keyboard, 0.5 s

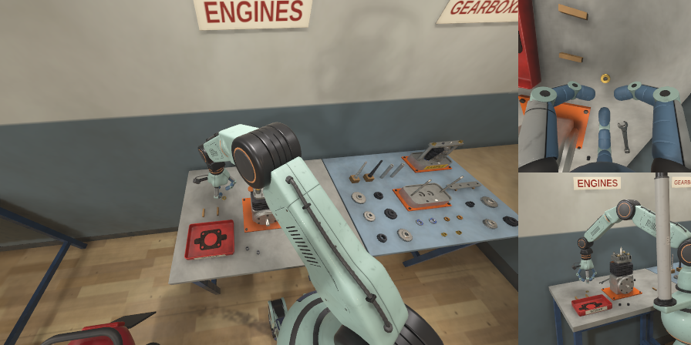R -172 676 456, -1 100 0, 16 1 99, 30, tips 0 -23 133, 20 12 133, -20 11 132. Base. Head -8 50. Camera 744, 0 77 64, 100 0 0

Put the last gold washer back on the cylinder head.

> f37
